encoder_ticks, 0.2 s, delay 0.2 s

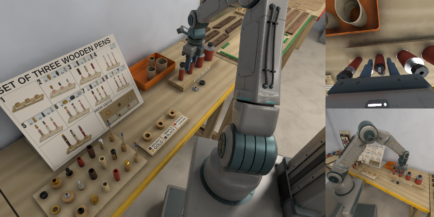R joints 84 38 21 95 -17 50 -31, 249 -513 931, 0 -1 -100, -44 -90 1, 41. Torso joints 524. Base. Camera 217 312 1495, 12 -67 -73, -97 -23 5
3009,2483,2284,3126,1857,2612,1698,41,524,0,0,2048

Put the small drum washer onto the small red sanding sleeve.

3011,2476,2286,3123,1861,2622,1695,41,524,0,0,2048
